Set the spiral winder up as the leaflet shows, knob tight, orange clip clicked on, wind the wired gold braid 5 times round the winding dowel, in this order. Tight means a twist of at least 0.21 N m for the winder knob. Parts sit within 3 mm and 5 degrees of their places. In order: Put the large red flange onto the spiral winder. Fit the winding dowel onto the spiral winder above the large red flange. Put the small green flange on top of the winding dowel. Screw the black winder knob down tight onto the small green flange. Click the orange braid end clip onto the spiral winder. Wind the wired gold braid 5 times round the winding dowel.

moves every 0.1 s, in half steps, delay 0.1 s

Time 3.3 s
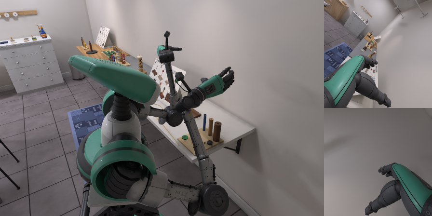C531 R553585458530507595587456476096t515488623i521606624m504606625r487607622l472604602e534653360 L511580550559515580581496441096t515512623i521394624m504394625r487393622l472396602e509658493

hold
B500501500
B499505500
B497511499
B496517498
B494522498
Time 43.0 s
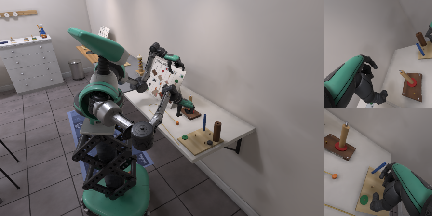C531 R527674508501600500593499536029t516516607i516577607m506543574r490540565l478539559e473636420 L522631589531595494410531532043t515493620i515413621m506457575r490460566l479461560e452667619

R493598469e467522474
R494590477e475522485
R494572485
R498546490
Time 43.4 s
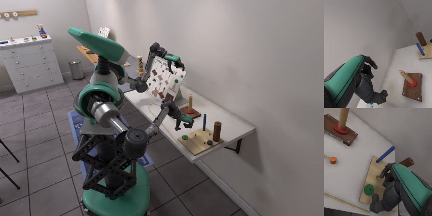C531 R526692503500600500593500536030t516516607i516578607m506543575r490540566l478539559e467640416 L522631589531595495410531532043t515493620i515413621m506457575r490460566l479461560e452667619

hold
R499504498
hold
hold
R504520502
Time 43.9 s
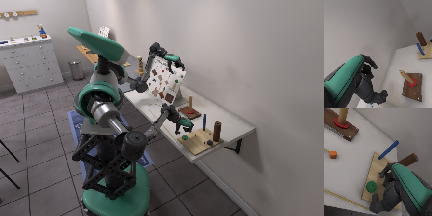C531 R526695502500600500593500536030t516516607i516578607m506543575r490540566l478539559e466641416 L522631590531595495410531532043t515493620i515413621m506457575r490460566l479461560e452667619

R507542503499498503500
R507548503
R506540501500500500500
R500524500
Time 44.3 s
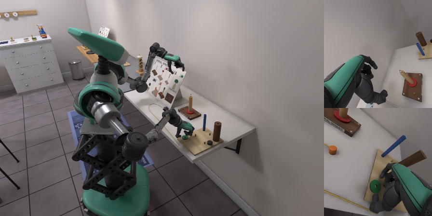C531 R527704503499600500593501536030t516516607i516578607m506543575r490540566l478539559e467644417 L522632589531595495410531532043t515493620i515413621m506457575r490460566l479461560e452667619

hold
hold
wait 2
R502502499
R503504501
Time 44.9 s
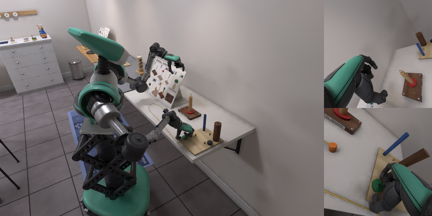C531 R527705503500600500593500536030t516516607i516578607m506543575r490540566l478539559e467645417 L522631590531595495410531532043t515493620i515413621m506457575r490460566l479461560e452667619

R501506502
R500506500
R500506500
R500500500
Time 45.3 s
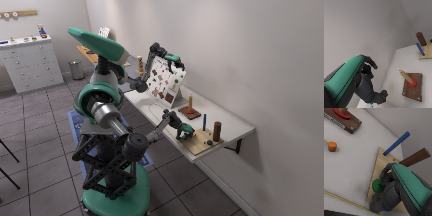C531 R527706503500600500593500536030t516516607i516578607m506543575r490540566l478539559e467645418 L522631590531595495410531532043t515493620i515413621m506457575r490460566l479461560e452667619

hold
hold
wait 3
R499500498t501500500
Rt501502499i500497500
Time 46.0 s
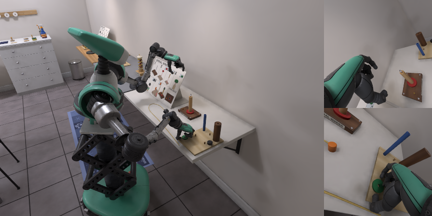C531 R527706503500600500593501536030t516516607i516578607m506543575r490540566l478539559e467645418 L522631590531595495410531532043t515493620i515413621m506457575r490460566l479461560e452667619

Rt501505499i501495500
R500500500
Rt500505500i500495500
Ri500495500
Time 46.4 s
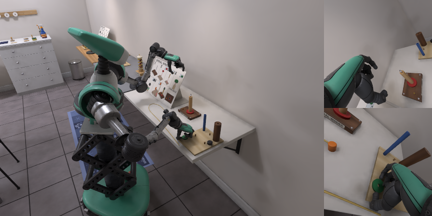C531 R527706503500600500593500536023t517520606i517573607m506543575r490540566l478539559e467645418 L522631590531595495410531532043t515493620i515413621m506457575r490460566l479461560e452667619

Ri500495500
Ri500498500
Rt500499499m500500499
Rt500502499i500497499m500500497r500500498l501500498
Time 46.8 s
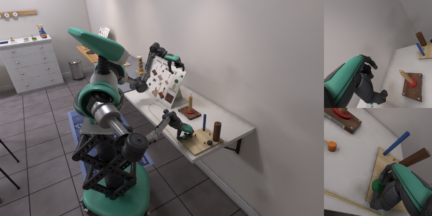C531 R527706503500600500593500536021t516521606i517570608m506543575r490540566l478539559e467645418 L522631590531595495410531532043t515493620i515413621m506457575r490460566l479461560e452667619

Rt500504499i501495498r500500497
Rm500500497l501500497
Rt501506499i501493498m500500497r500500497
Rm500500497r500500497l501500498
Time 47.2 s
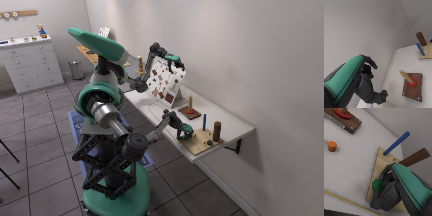C531 R527706503500600500593500536019t516522606i517570607m506544571r490540563l479539556e467645418 L522631590531595495410531532043t515493620i515413621m506457575r490460566l479461560e452667619

Rm500500497l500500498
Rm500500497r500500497l500500498
R500498500
R500482500t500506498m500500497r500501497l500501498
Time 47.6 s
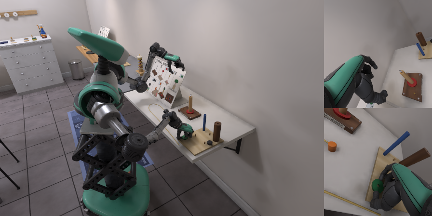C531 R527705503499600500593501536019t517522607i517569608m506544567r491540560l479539554e467645418 L522631589531595495410531532043t515493620i515413621m506457575r490460566l479461560e452667619

R499460503
R502436506m500500497l500501498
R502418513m500501498r499501498
R504402519
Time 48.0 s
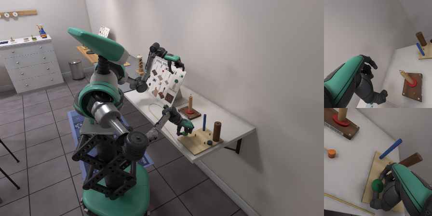C531 R528694504500600500593500536019t517522607i517569608m506544564r490541557l479540552e468642417 L522631589531595495410531532043t515493620i515413621m506457575r490460566l479461560e452667619

R505394525e527466515
R510394539500500500500m500501499r500502499l500501499e538466527
R514404556
R520428578500500500500
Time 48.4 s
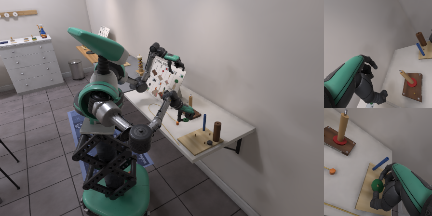C531 R530672512500600500593500536020t517522607i517569608m506545563r490543556l478541551e476636424 L522631589531595495410531532043t515493620i515413621m506457575r490460566l479461560e452667619

R527452596
R528476607
R527488610e546492602
R527496610e537490603
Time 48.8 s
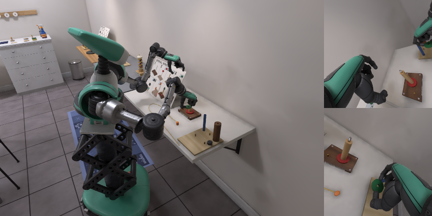C531 R536666533499600500593501536020t517522607i517569608m506545563r490543556l478542551e488634444 L522632590531595495410531532043t515493620i515413621m506457575r490460566l479461560e452667619

R529496609e528490604
R528498607e520494606
R526498601e511492600
R521498580502500496500e504490580
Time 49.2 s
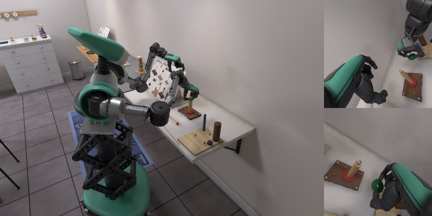C531 R542665555499600499593501536020t517522607i517569608m506545563r490543556l478542551e493632466 L522632590531595495410531532043t515493620i515413621m506457575r490460566l479461560e452667619

R517498559e500492560
R512500543e499494544
R511500534
R506498520
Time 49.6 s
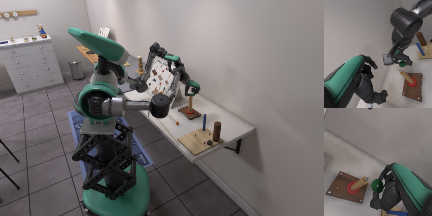C531 R545665566500600500593500536020t517522607i517569608m506545563r490543556l478542551e493630477 L522632589531595495410531532043t515493620i515413621m506457575r490460566l479461560e452667619

hold
R500500500
hold
R500500500
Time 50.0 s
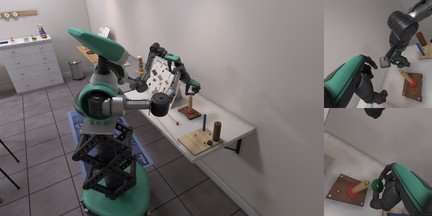C531 R545665567501600500593499536020t517522607i517569608m506545563r490543556l478542551e493630478 L522631589531595495410531532043t515493620i515413621m506457575r490460566l479461560e452667619

R498502511501500502500
R493506522505500504500
R489508527505500504500
R490506524505500504500
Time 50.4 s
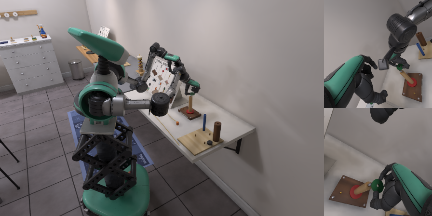C531 R544666570499600503593500536020t517522607i517569608m506545563r490543556l478542551e492631480 L522632590531595495410531532043t515493620i515413621m506457575r490460566l479461560e452667619

R494502516
hold
hold
hold
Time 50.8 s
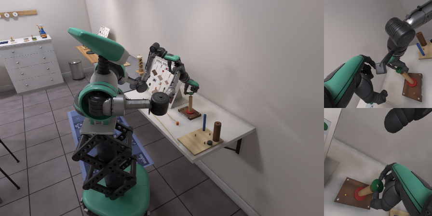C531 R544666573498600504593500536020t517522607i517569608m506545563r490543556l478542551e492631482 L522631590531595495410531532043t515493620i515413621m506457575r490460566l479461560e452667619

R499502498
R499506498
R500510500
R500512500
R500512500
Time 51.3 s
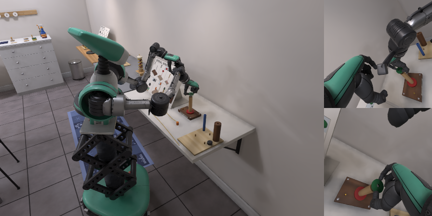C531 R544668572498600504593501536020t517522607i517569608m506545563r490543556l478542551e492632482 L522631590531595495410531532043t515493620i515413621m506457575r490460566l479461560e452667619

R500512500
R500510500
R500510500
R499510498
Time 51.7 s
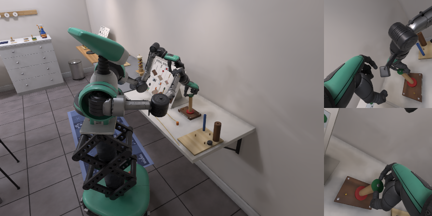C531 R544670573498600504593500536020t517522607i517569608m506545563r490543556l478542551e492633482 L522631590531595495410531532043t515493620i515413621m506457575r490460566l479461560e452667619

R499512498
R500498500
hold
hold
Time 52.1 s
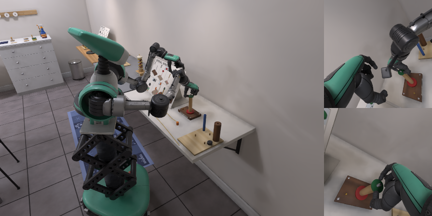C531 R544671573498600504593500536020t517522607i517569608m506545563r490543556l478542551e492633482 L522632590531595494410531532043t515493620i515413621m506457575r490460566l479461560e452667619

hold
hold
hold
R500500500
R500504500
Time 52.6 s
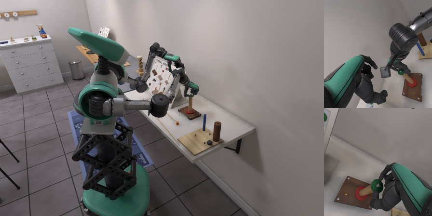C531 R544671573498600504593500536020t517522607i517569608m506545563r490543556l478542551e492633482 L522631590531595495410531532043t515493620i515413621m506457575r490460566l479461560e452667619

R498506501498500501500
R500506500
R500504500
hold
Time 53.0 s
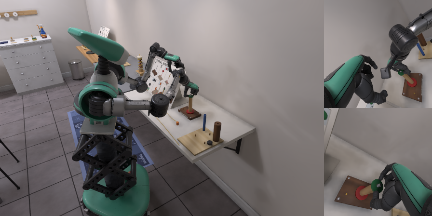C531 R544671573498600503593501536020t517522607i517569608m506545563r490543556l478542551e492634482 L522631589531595495410531532043t515493620i515413621m506457575r490460566l479461560e452667619

hold
Rt500506499i501495501
Rt502500507i499503510m500499502
Rt500489515i497519517m500499505r500499502l500500501
Rt497473516i497531515m500499508r500498506l501499503
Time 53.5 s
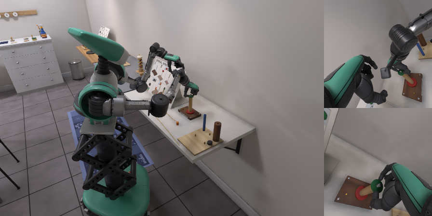C531 R544671573498600504593501536021t517522610i516571614m506545564r490543556l478542551e492634482 L522631589531595495410531532043t515493620i515413621m506457575r490460566l479461560e452667619

R500502500t497469510i500528507m500501507r500499506l501498506
Rt499476502m500500506r500499504l501498507
Ri501507498m500499504r500500502
Rt500495499m500499503r500500502l500500503
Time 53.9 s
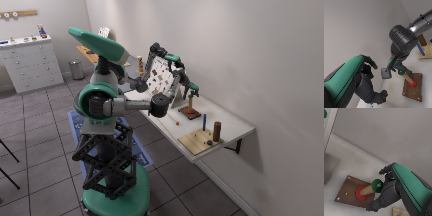C531 R544672573497600503593501536068t515490624i515602625m506544572r490541562l479539557e492634482 L522632590531595494410531532043t515493620i515413621m506457575r490460566l479461560e452667619

Rr500500502
R501488497t500509501i500495500r500499503l500500501
R502466496t500513501i500490500
R504452485500506500500t500512501i500490500
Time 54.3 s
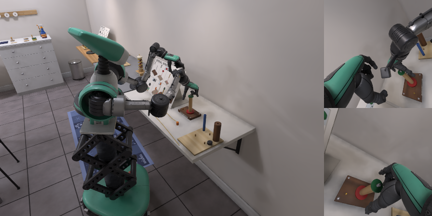C531 R544669572497600503593501536059t516496624i515596627m506544574r490540565l479539560e492633482 L522632590531595494410531532043t515493620i515413621m506457575r490460566l479461560e452667619

R507452468500516500500t500512500r500500501
R511464449500526500500t500513500i500494499
R514482437500532500500t500513500i500489500
R517496430498536501500t500501500i500499500e505494462
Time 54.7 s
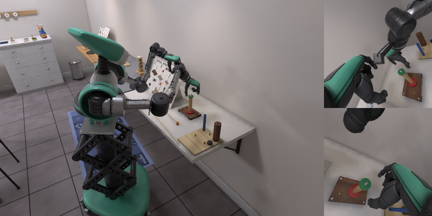C531 R546662563498600504598501520039t515510624i515585625m506544574r490540566l479539560e493630477 L522631590531595494410531532043t515493620i515413621m506457575r490460566l479461560e452667619

R516502428498536501500t500505500i500495500m500500499r500500499l500500499
R516500425497536499500t499500500i500498500m499500500r499500500l501500500
R516500425497536499500t500503500m499500500
R516502425498538501500t500499500i500499500m500500501r500500501
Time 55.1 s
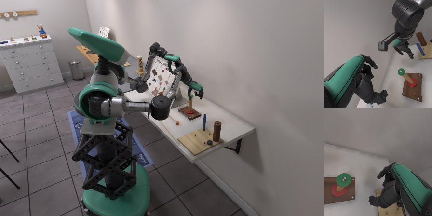C531 R549662547499600503600501494035t515513624i515581626m506544574r490540566l479539559e493630468 L522631590531595494410531532043t515493620i515413621m506457575r490460566l479461560e452667619

R516502425498538501500t500505500i500495500m501500499r500500499l500500499
R516502425497538499500t500501500i500498500m501500500r501500500l500499500e498496470
R516502425497536499500t500502500i500497500l499500500
R516500425498536501500i499500500r500500501l500500501
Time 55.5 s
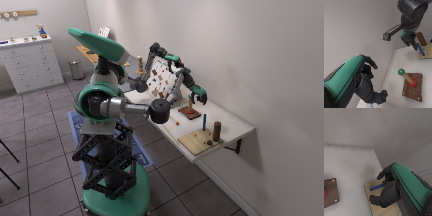C531 R552662531500600503594501467031t515515624i515578626m507544574r490540566l479539559e493630462 L522631590531595494410531532043t515493620i515413621m506457575r490460566l479461560e452667619

R515502427498536501500
R516502425498538501500
R516502425498538501500
R516504428497536499500i501500500
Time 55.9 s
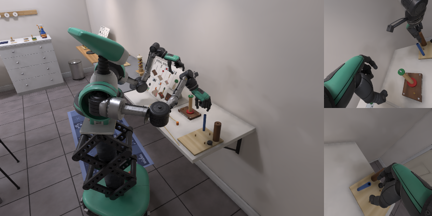C531 R555663516500600502582502443031t515515624i514578626m507544574r490540566l479539560e492631456 L522632590531595494410531532043t515493620i515413621m506457575r490460566l479461560e452667619

R515508431497536499500e496496481
R513514435497536499500
R512520440498536501500
R512540443498530501500
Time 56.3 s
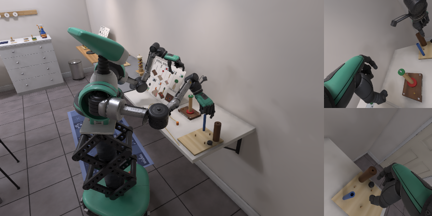C531 R558666502500600501564501424031t515515624i515578626m507544574r490540566l479539560e491632453 L522631590531595495410531532043t515493620i515413621m506457575r490460566l479461560e452667619

R513560442
R511578446
R509586457
R506578469e489526481
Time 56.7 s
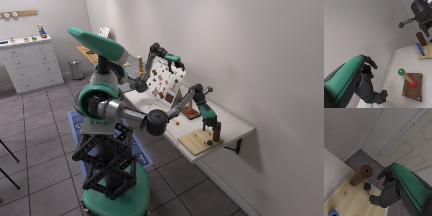C531 R561681491500600501559501419031t515515624i515578626m507544574r490540566l479539560e488639447 L522631589531595495410531532043t515493620i515413621m506457575r490460566l479461560e452667619

R504562478
R504538488
hold
hold
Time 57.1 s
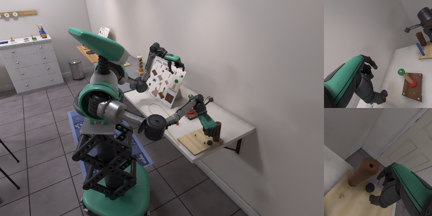C531 R561690488500600500559500419031t515515624i515578626m507544574r490540566l479539560e487641446 L522631589531595494410531532043t515493620i515413621m506457575r490460566l479461560e452667619

hold
hold
R501514497
R503528493
R503536493498502501500
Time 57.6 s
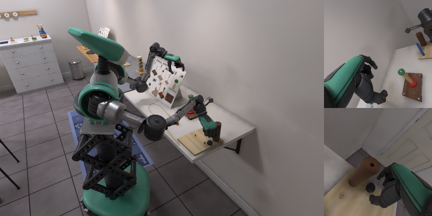C531 R561693487500600500559500419031t515515624i515578626m507544574r490540566l479539560e487643446 L522631590531595495410531532043t515493620i515413621m506457575r490460566l479461560e452667619

R502532496
R500530500
R499526498
R497516499
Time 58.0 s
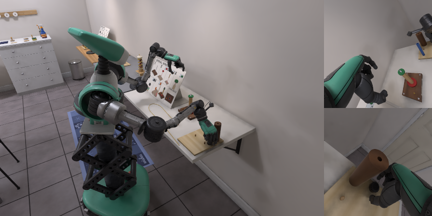C531 R562699487500600500559500419031t515515624i515578626m507544574r490540566l479539560e486645447 L522632590531595495410531532043t515493620i515413621m506457575r490460566l479461560e452667619

hold
R500500500
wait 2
R500500500499498498500
R501500502t500503500i500497500
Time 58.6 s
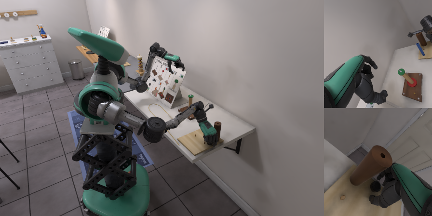C531 R562700487500600500559500419031t515515624i515578626m507544574r490540566l479539560e486646447 L522631590531595495410531532043t515493620i515413621m506457575r490460566l479461560e452667619

Rt500505500i500495500
R500498500502500499500t500505500i500495500
Rt500505500i500494500
Rt500504500i500494500
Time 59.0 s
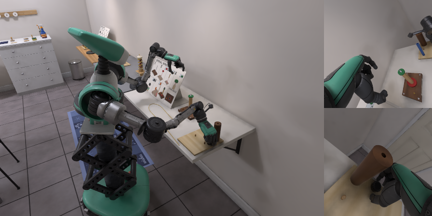C531 R562700487501600500559499419024t515520625i515573626m507544574r490540566l479539560e486646446 L522632590531595494410531532043t515493620i515413621m506457575r490460566l479461560e452667619

Rt500504500i500494500
Rt500504500i500494500
Rt500505500i500494500
Rt500501499i500497499
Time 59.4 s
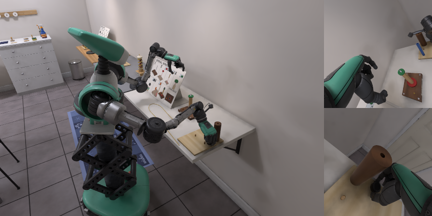C531 R562700487501600500559500419017t515523625i515567626m507544574r490540566l479539560e486646446 L522631590531595495410531532043t515493620i515413621m506457575r490460566l479461560e452667619

Rt500507499i501493498m500500499r500500499l500500499
Rt501512497i502488496m500500497r500500497l501500497
Rt501516496i502486496
R500496500m500500497r500500497
